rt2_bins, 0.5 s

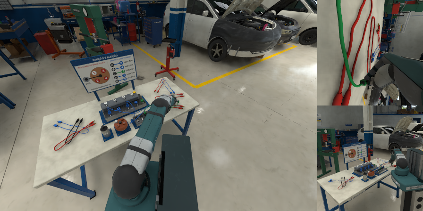R -166 -781 842, -66 -40 -64, 52 -86 0, 0, tips 3 39 123, 18 43 123, 6 45 63. Base. Head -85 45. Camera -53 92 1628, 6 -71 -71, -100 -9 0

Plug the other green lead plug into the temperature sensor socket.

0 128 128 144 128 128 128 255 128 122 131 127 134 132 128 128 128 128 128 128 128 128
